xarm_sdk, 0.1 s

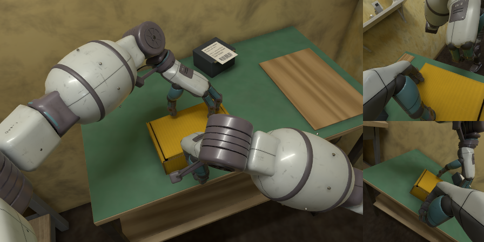R 536 95 80, -14 -2 -99, 98 17 -14, 0, tips 21 49 153, 30 64 155, 6 63 154. L 736 70 99, 3 5 -100, 31 95 5, 90, tips 25 -3 154, 29 -112 155, 6 -115 155. Base. Camera 197 147 710, 64 -5 -77, -20 -97 -10
right.set_servo_cartesian([535.5, 95.2, 80.1, -171.9, -0.4, 99.7])
right.set_gripper_position(0)
right.move_thumb(21.3, 49.4, 153.1)
right.move_index(29.8, 64.5, 154.7)
right.move_middle(5.9, 63.0, 153.8)
left.set_servo_cartesian([735.6, 69.9, 98.8, 177.0, 0.6, 161.7])
left.set_gripper_position(646)
left.move_thumb(25.0, -3.1, 153.7)
left.move_index(29.1, -112.4, 154.8)
left.move_middle(5.6, -115.4, 154.5)
base.move(0.0, 0.0, 0.0)

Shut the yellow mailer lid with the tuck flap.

right.set_servo_cartesian([533.6, 96.4, 84.1, -171.6, -0.2, 99.8])
right.set_gripper_position(2)
right.move_thumb(21.6, 52.3, 152.6)
right.move_index(29.5, 62.4, 154.0)
right.move_middle(5.9, 62.3, 153.5)
left.set_servo_cartesian([730.2, 71.6, 97.5, 176.7, 0.2, 161.6])
left.set_gripper_position(672)
left.move_thumb(21.0, -0.1, 153.7)
left.move_index(29.6, -113.8, 155.2)
base.move(0.0, 0.2, 0.0)
